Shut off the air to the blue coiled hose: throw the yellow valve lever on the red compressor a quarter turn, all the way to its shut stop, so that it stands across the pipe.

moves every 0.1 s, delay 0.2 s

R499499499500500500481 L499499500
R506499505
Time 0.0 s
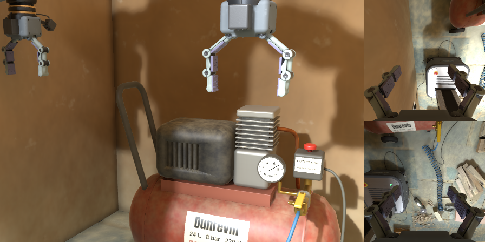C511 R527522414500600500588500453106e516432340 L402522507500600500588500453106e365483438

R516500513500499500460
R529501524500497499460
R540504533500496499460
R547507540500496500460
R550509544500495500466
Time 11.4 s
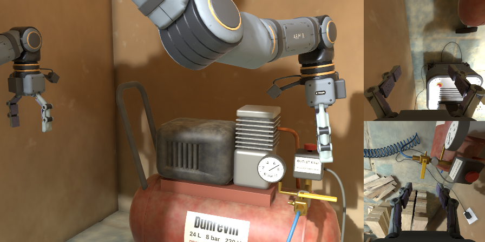C511 R572553446514599496526500597060e508497390 L402557507500600500588500453106e365518438

hold
hold
hold
hold
hold
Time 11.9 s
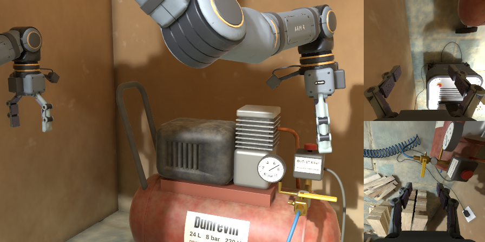C511 R572550447513599496526500597060e508496390 L402557507500600500588500453106e365518438

hold
hold
hold
hold
hold
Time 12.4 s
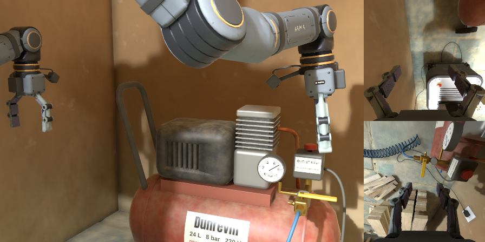C511 R572550447513599496526500596060e508496390 L402557507500600500588500453106e365518438

hold
hold
hold
hold
hold
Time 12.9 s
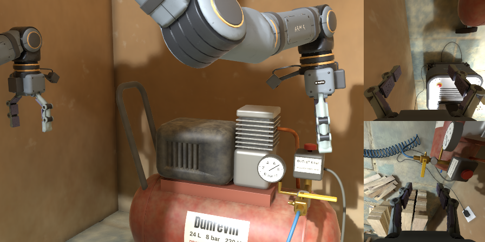C511 R572550447513599496526500596060e508496390 L402557507500600500588500453106e365518438

done
